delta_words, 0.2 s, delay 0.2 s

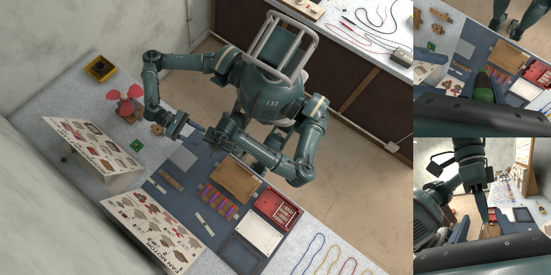R -32 1051 458, 88 21 -43, -44 0 -90, 56. L 32 1083 426, -13 99 7, 89 15 -43, 29. Base. Camera 1422, 0 92 40, 100 0 0

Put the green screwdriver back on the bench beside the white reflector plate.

R right 0 tipaway 0 L right 0 close 28 B492569526
